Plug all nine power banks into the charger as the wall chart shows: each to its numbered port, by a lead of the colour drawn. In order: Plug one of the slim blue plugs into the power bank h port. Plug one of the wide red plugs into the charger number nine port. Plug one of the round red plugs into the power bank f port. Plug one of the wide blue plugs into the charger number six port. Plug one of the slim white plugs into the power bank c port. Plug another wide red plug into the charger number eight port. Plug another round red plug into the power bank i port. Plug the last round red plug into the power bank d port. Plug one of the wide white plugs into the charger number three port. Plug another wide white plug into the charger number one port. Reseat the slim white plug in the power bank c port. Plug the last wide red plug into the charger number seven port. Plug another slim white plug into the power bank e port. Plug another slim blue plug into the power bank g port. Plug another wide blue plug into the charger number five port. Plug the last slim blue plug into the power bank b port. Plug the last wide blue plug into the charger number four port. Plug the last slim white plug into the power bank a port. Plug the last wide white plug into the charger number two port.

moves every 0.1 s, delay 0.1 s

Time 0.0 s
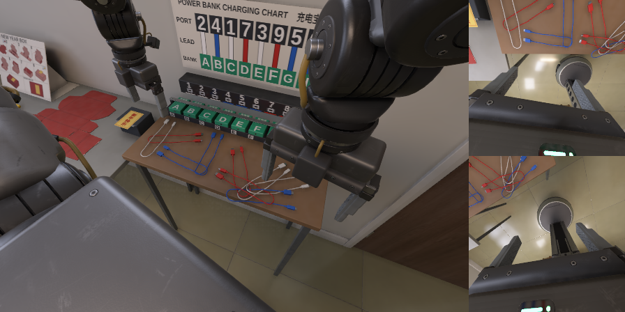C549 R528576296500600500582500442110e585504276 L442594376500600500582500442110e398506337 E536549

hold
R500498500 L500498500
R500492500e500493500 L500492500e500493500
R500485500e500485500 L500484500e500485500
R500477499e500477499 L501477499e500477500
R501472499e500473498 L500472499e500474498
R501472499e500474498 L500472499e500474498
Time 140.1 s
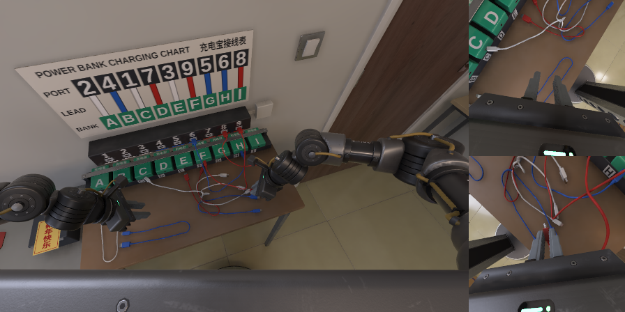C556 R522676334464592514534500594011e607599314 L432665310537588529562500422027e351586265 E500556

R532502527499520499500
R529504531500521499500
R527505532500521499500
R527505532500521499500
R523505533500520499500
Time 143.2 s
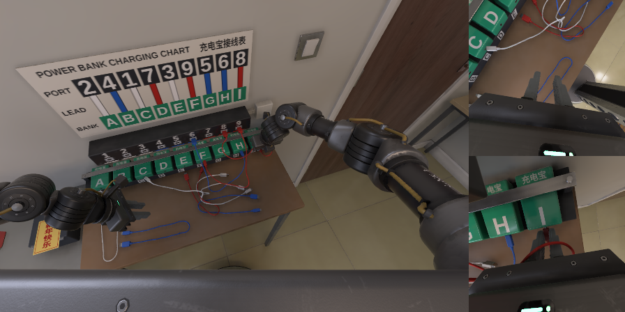C556 R528686387489594533595500532011e579600324 L432665310536588529562500422027e351586266 E500556

R499500501
R500500497e506499500
R501500497
hold
R500500497
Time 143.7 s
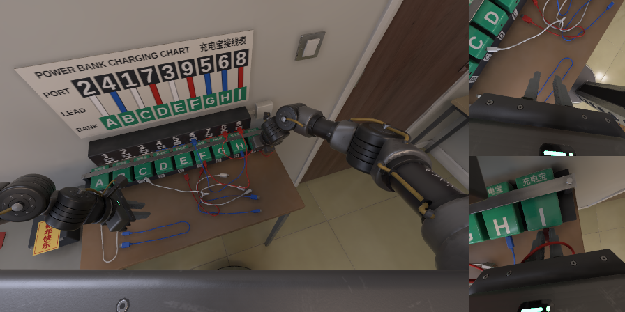C556 R528686386489593534595500532011e581599323 L432665310536588529562500422027e351586265 E500556

hold
hold
R500500497499500500514 L506503508500502500489
R500499497 L512507517500505500500
R501493494 L520511528500507500500
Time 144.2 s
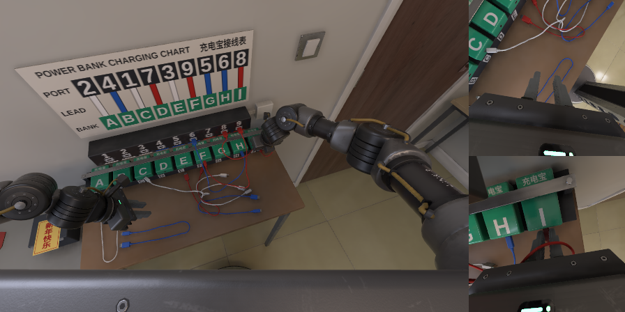C556 R528686386489593535595500531011e581599323 L433666312537588528561500421027e351586266 E500556

R502485493 L523513534500509500500
R504476492 L527514539500510500500
R504472490 L527515540500510500500
R504469489 L528515540500510500500
R504468488 L528515540500510500500
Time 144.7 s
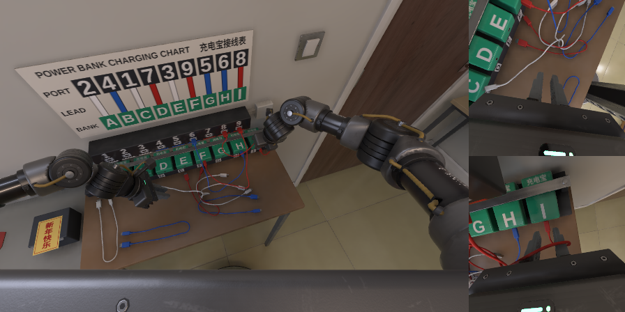C556 R530675381488593534595500531025e588596323 L446674331542588521546500411016e366598285 E500556

R504467488 L527515539500510500500
R504468488 L527515538501509500500
R504473490 L527515533501508500500
R503479493e505487504 L528514528500506501500
R502488496 L527513522500503501500
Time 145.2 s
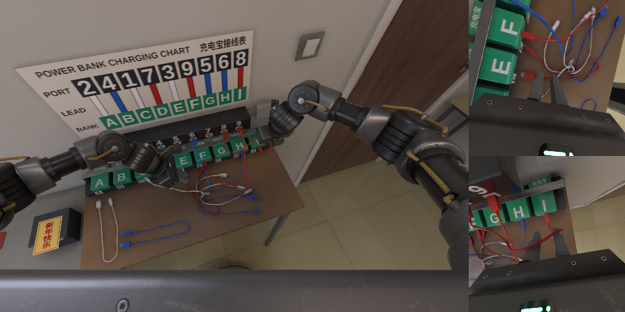C556 R531662376488593534595500531025e593592324 L458681348545588515533500406016e379604298 E500556

L526512517
L521511511
L517508508
L509504505
R499499499
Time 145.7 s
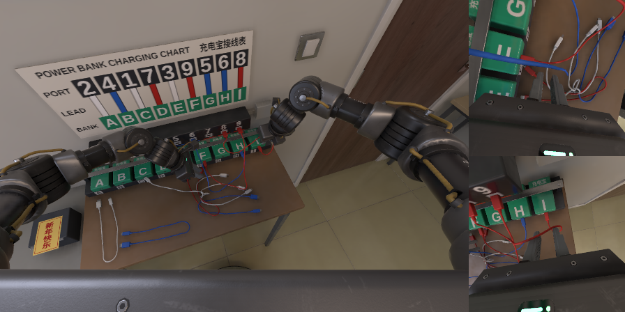C556 R532660376489593534595500531025e593590325 L469686355544588514531500405016e394608306 E500556

hold
hold
hold
R504496493501499500500 L502504500
R508491485502498500500e517494497 L504507500
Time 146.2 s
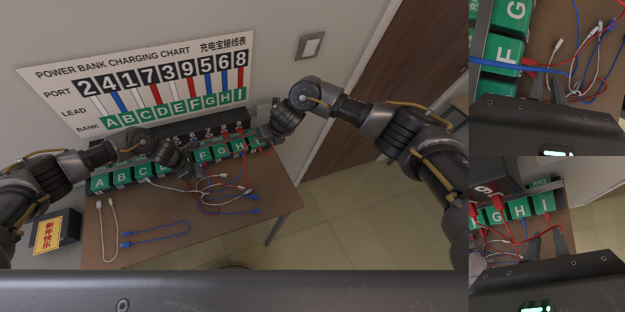C556 R532659375489593534595500532025e594590324 L470687355544588515532500405016e394608306 E500556

R513486476503496501500e528485496 L506511500
R516484470503495501500e533478495 L508513501
R518485465503494501500e537484490 L509514501
R519489463503493502500e536493484 L508514502
R521497460503489502500e541502476 L507512502
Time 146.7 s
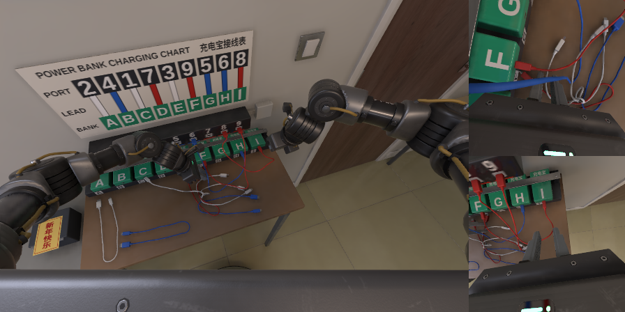C556 R538653363485591538592499539025e606583322 L473692356544588515532500405016e398610306 E500556

R523504457503485502500e546507467 L505509502500500500484
R525512454504482502500e551512457 L503505500
R525515454504481503500 L501502499
R522515460503483503500
R517511469502486503500
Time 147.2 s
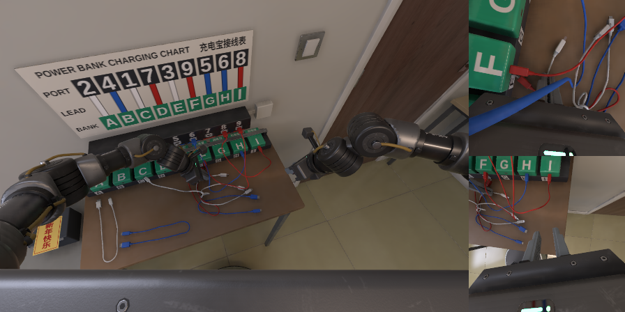C556 R550656341471588538579500561025e628587305 L474695356544588514532500405002e401612307 E500556

R509506482502492502500
hold
hold
hold
L500500500
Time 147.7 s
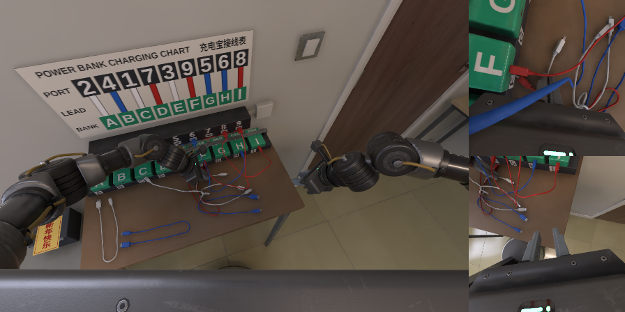C556 R553659335466587537573500569025e638589294 L474695356544588514532500405002e401612306 E500556

hold
hold
L497497499
L492495497
L484493495501499499500
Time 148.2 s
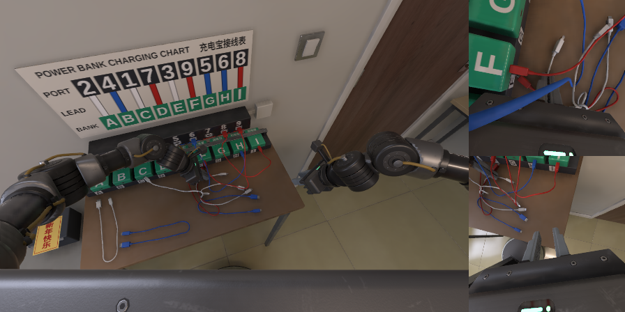C556 R553659335466586537573500569025e637589294 L474695356544588515532500405002e401612307 E500556

L479493492501497499500
L473494490501496498500
L471495488500494498500
L469496488500493497500
L471495488501491497500e469495477
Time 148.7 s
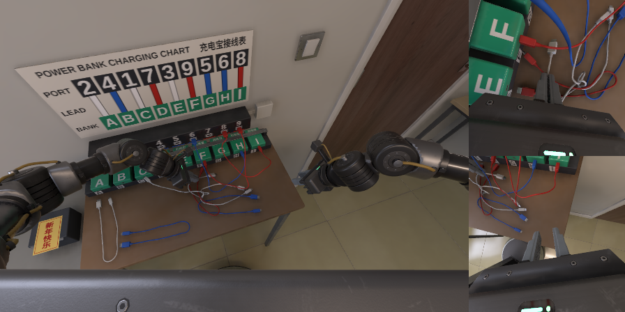C556 R553659335466586537573500569025e637589294 L462692351545587518538500407002e389611300 E500556

L472495488502490497500
L474495488501489498500
L475498488500489499500
L477501489500490500500
L481506490499492502500
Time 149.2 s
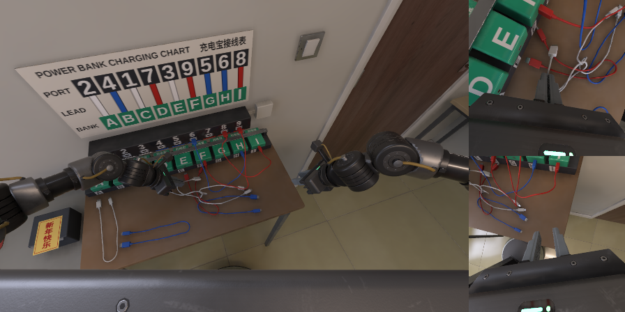C556 R553659335466586537573500569025e638589294 L449690346544586527553500415002e376609289 E500556

L485508493498494503500
L490509496498497503500
L494510498498499503500
L498507499
hold
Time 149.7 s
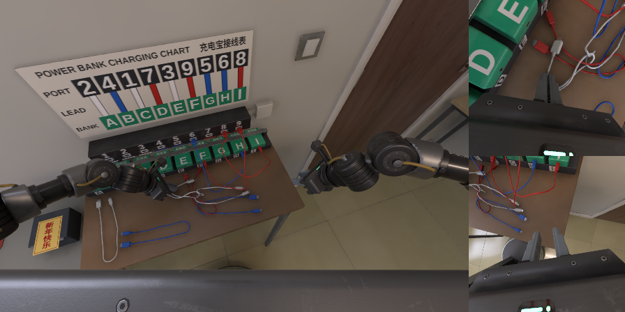C556 R553659335466586537573500569025e637589294 L443694343538588528559500419002e374609285 E500556

hold
hold
hold
hold
hold
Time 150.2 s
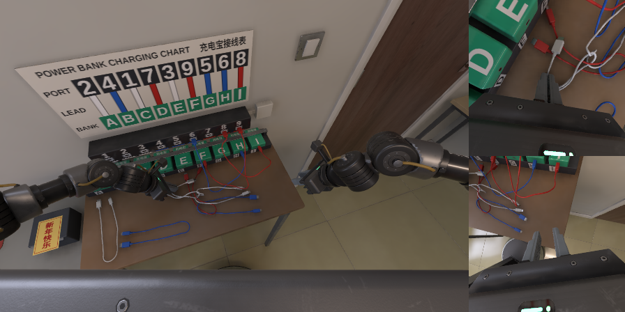C556 R553659335466586537573500569025e637589294 L443694343538588528559500419002e374609285 E500556

L499499496500496500500
L497498492500492500500
L495498487500488500500
L495499485500485500500
L495502484500484500500
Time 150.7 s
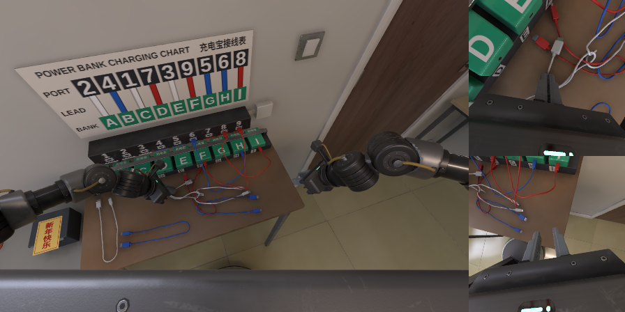C556 R553659335466586537573500569025e637589294 L442694339534588533570500429002e371610280 E500556

L495503487500486500500
L496504491500489500500
L498504494500492500514
L499503496500496500512
hold
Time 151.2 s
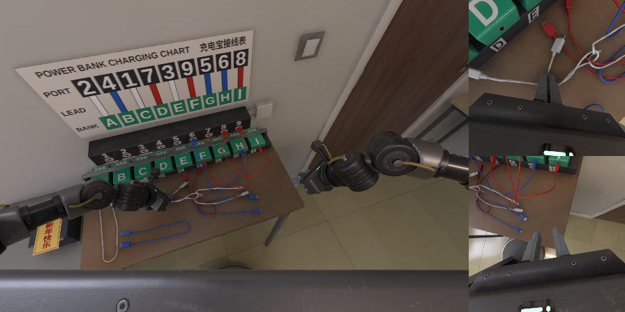C556 R553659335466586537573500569025e637589294 L440695335528588538581500442007e370612275 E500556

hold
hold
hold
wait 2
L500493500
L500485500
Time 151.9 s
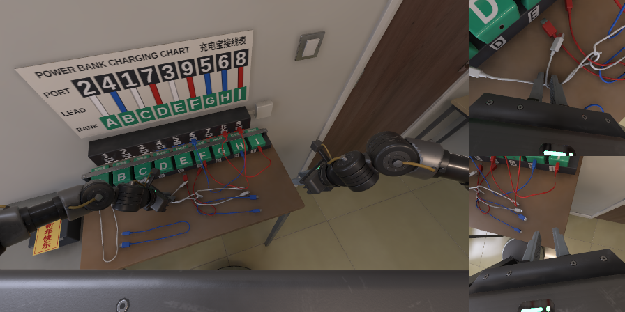C556 R553659335466586537573500569025e637589294 L440695334528588538581500442014e370612274 E500556

L501477502
L503475504500499500506e496489510
L510477510500496500500e503494515
L517482516501494500500e512501519
L527489524501491499500
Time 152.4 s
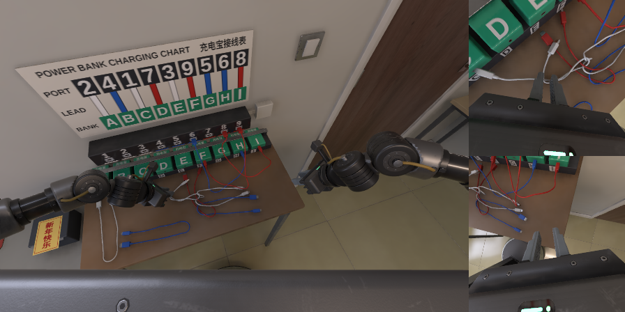C556 R553659335466586537573500569025e638589294 L442686336527588539583500444016e369608278 E500556

L531494530501489499500
L533498532501489499500
L530501531501490500500
L525504527501493500500
L520507524501496500500
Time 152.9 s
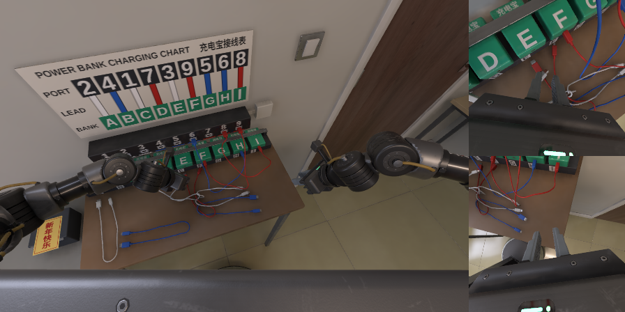C556 R553659335466587537573500568025e637589294 L457683351520587545591500459020e386616291 E500556

L514508519501498500500
L509506514
L504504507
hold
hold
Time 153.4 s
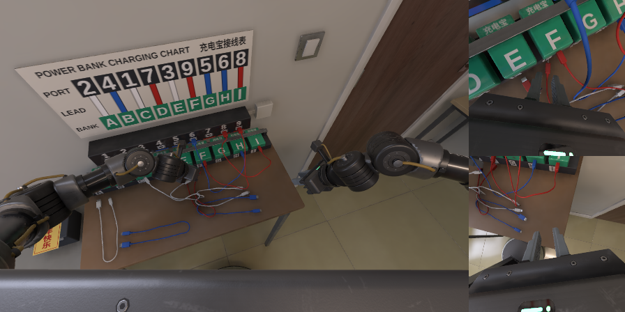C556 R553659335466586537573500569025e637589294 L462686358519587546592500461020e392618294 E500556

hold
hold
hold
hold
L502505503500496500500
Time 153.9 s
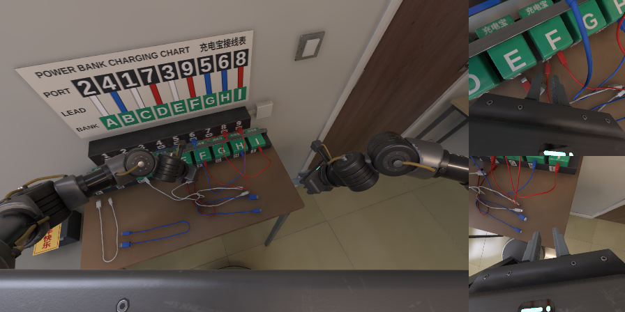C556 R553659335466586537573500569025e637589294 L462686358519587546592500461020e392618294 E500556

L504511506500493500500
L507517509500491500500
L506518510500491500500
L505516509500493500500e514505504
L502512507
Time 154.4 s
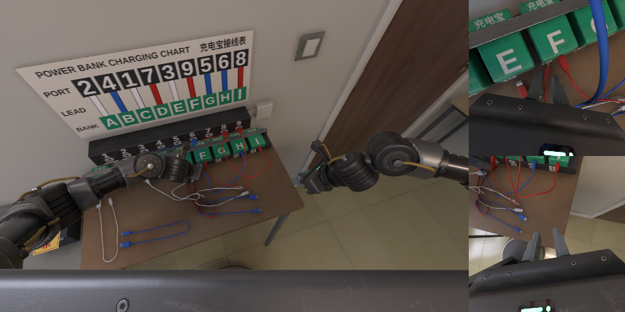C556 R553659335466586537573500568025e637589294 L464693362514587548596500473020e399622295 E500556

L500506504
hold
hold
L501499500500500500480
hold
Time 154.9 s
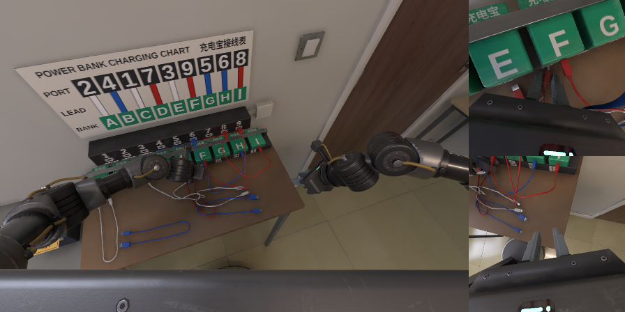C556 R553659335466586537573500569025e637589294 L465695363513587548597500474020e400622296 E500556

hold
hold
hold
hold
L499495498
L499489496
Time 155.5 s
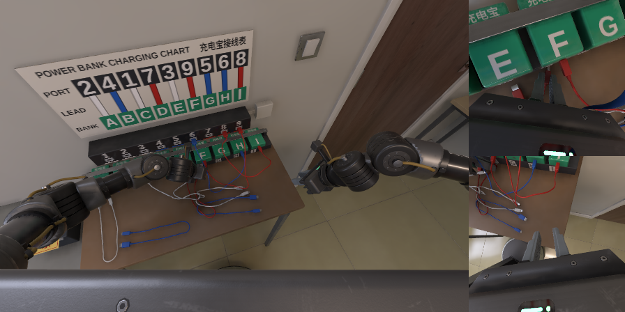C556 R553659335466586537573500569025e637589294 L465695363513587548597500474011e400622296 E500556

L497481492500499500500
L494477487500498500500
L488477483500495500500
L482481480500492500500
L476487480501486500500
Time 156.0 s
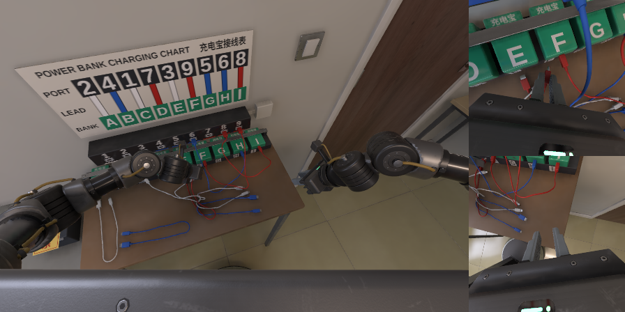C556 R553659335466586537573500569025e637589294 L462685358511587549598500478011e395621293 E500556

L472491481501482500500e488505483
L469496481501479500500e490507481
R500500500 L467498483501479500500e493508480
L464502484500479501500e494510477
L463505487500480501500
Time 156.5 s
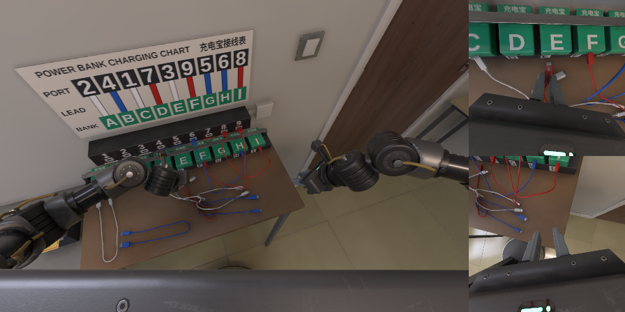C556 R553659335466586537573500569025e637589294 L446682348494586551599500513011e389624282 E500556

L467507493500483501500
L475508501500487500500
L486507509500493500500
L493507512500497500500
L498503510
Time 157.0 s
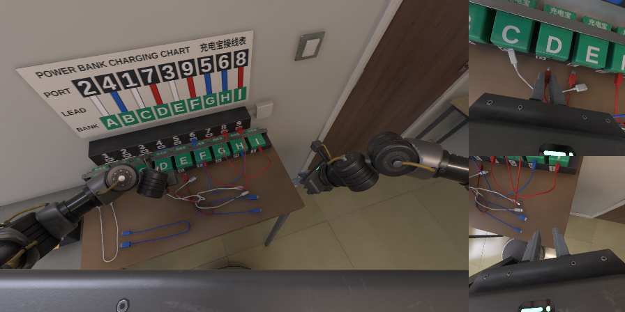C556 R553659335466586537573500569025e638589294 L435686348484586549595500531011e387625278 E500556

L500501504501500500500
hold
hold
hold
L499500503499500500500
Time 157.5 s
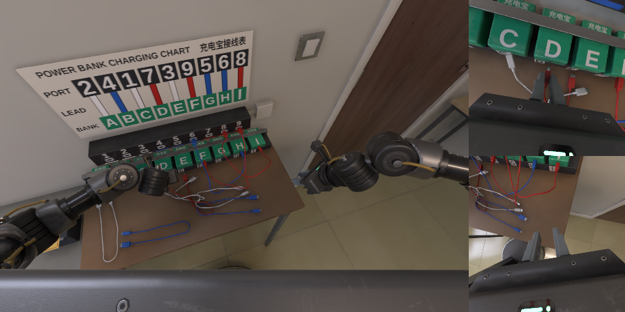C556 R553659335466586537573500569025e637589294 L435686350484585549595500531011e386624280 E500556

L498500505
L498499506
L498499505
L498499505
L498500506
